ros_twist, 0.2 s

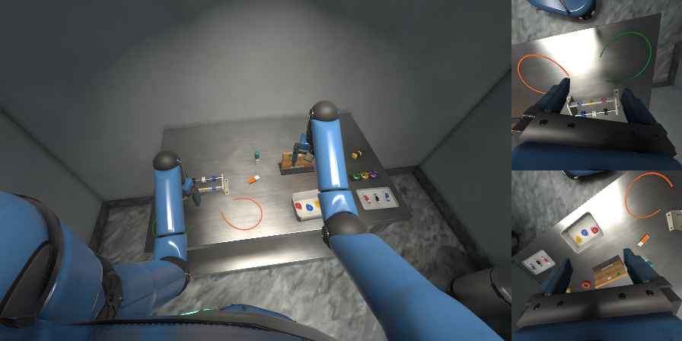R 629 -55 320, 0 0 -100, 0 100 0, 94. L 457 377 193, 0 0 -100, 0 100 0, 94. Base. Camera 103 19 943, 59 13 -80, 23 -97 0

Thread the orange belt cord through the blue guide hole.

right_twist: {linear: {x: 0.000, y: 0.000, z: 0.000}, angular: {x: 0.00, y: 0.00, z: 0.00}}
right_gripper: {position: 0.094}
left_twist: {linear: {x: 0.000, y: 0.000, z: 0.000}, angular: {x: 0.00, y: 0.00, z: 0.00}}
left_gripper: {position: 0.094}
cmd_vel: {linear: {x: 0.136, y: 0.191}, angular: {z: -0.28}}
